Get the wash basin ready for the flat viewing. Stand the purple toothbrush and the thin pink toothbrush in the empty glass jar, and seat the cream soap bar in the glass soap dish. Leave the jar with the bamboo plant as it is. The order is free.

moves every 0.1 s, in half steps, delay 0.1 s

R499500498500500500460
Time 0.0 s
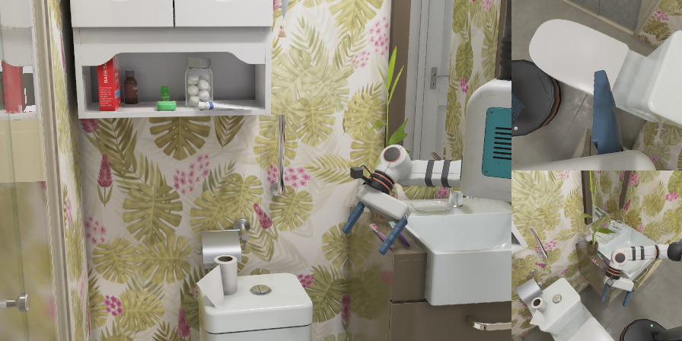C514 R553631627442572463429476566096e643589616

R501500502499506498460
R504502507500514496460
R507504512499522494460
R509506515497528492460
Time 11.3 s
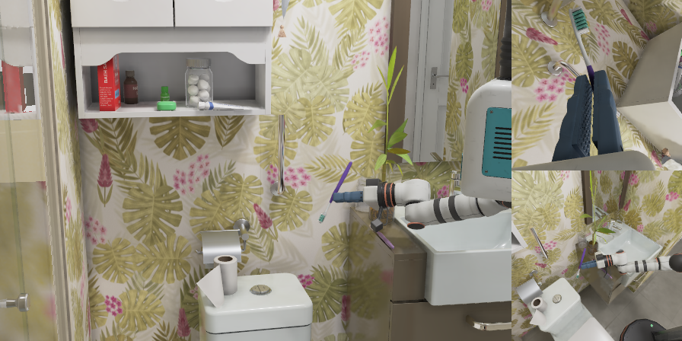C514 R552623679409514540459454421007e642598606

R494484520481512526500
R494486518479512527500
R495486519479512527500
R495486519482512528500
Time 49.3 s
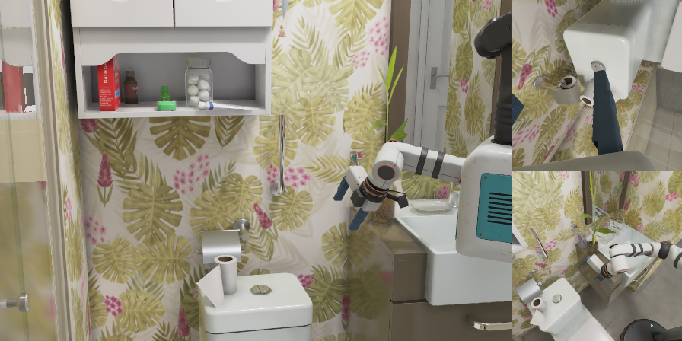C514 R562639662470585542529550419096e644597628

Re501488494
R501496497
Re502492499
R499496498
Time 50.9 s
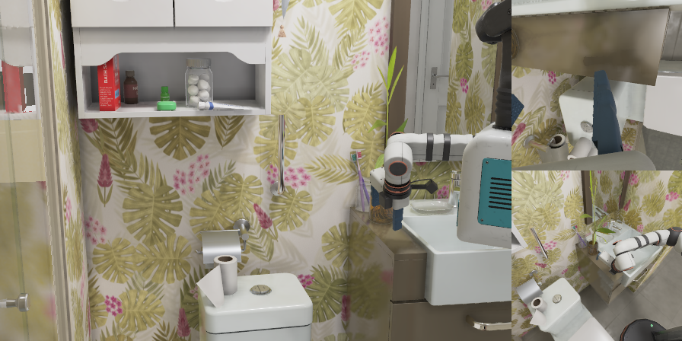C514 R593638660515590540537533413096e649579630

R597514494491522463500
R597524497489524467500
R584538500487524480500e501486502
R568552503488524491500e505502497
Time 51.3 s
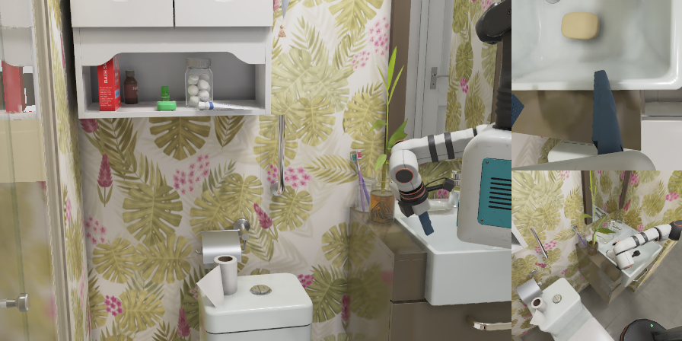C514 R614642659544585529530517406096e650571631

R550554504490522499500e507512496
R533548508490520506500e507514496
R525538518488520512500e509512495
R520530525489520516500
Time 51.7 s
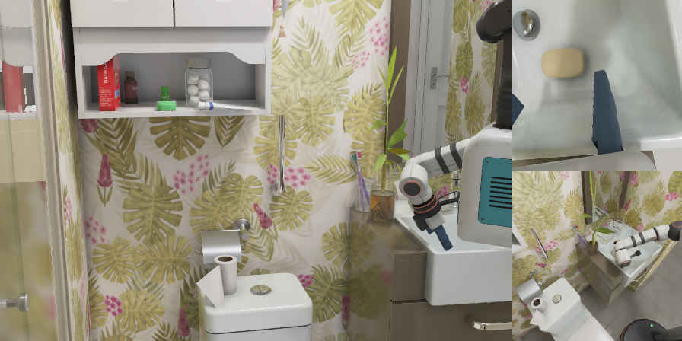C514 R626653660549586513513508401096e651573630

R517524532490520518500
R514522531492518517500
R510520520496514512500
R506516510497508507500
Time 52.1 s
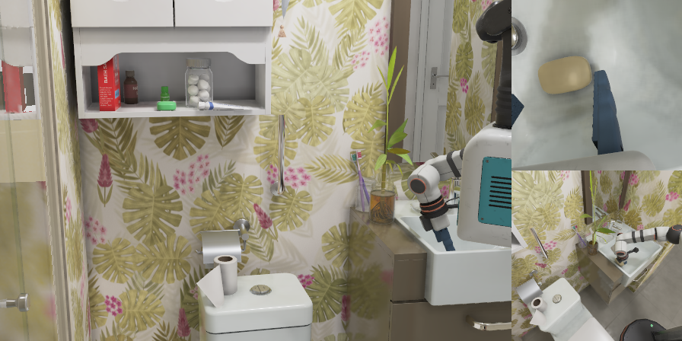C514 R630660667539592498497499400096e652578628

hold
hold
hold
R505516497499500503500
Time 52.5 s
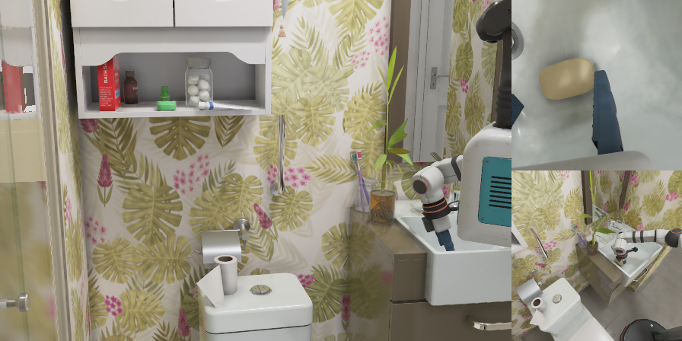C514 R631662668536593495494497400096e652582627

R511534495498500504500
R510538496
R507534496
R503526498
